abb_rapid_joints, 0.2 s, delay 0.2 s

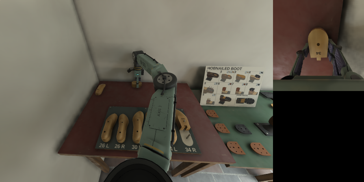R joints 23 102 -101 51 107 -89 119, 903 19 862, 0 0 -100, 100 -5 0, 51. Torso joints 612. Base. Camera 240 3 1351, 76 3 -65, 4 -100 0
MoveAbsJ [23.3,102.5,-101.4,50.5,106.9,-89.3,118.8], vmax, fine, tool0;
g_MoveTo 51.3;
Set_torso [612.5];
Set_base [0.0,0.0,0.0];

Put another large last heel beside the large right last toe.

MoveAbsJ [23.1,105.2,-102.0,49.6,109.3,-91.0,117.8], vmax, fine, tool0;
g_MoveTo 41.7;
Set_torso [613.3];
Set_base [-0.1,-0.1,0.0];
